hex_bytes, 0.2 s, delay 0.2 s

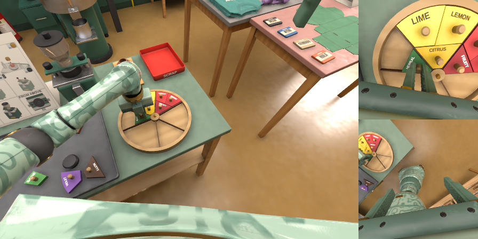R 220 111 224, 0 100 0, 100 0 -7, 110. L -150 554 363, 1 100 1, 95 -1 32, 13. Base. Camera 1396, 0 85 53, 100 0 0

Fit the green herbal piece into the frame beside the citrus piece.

8008008008008008000007FA8007ED800800800C5D800800800
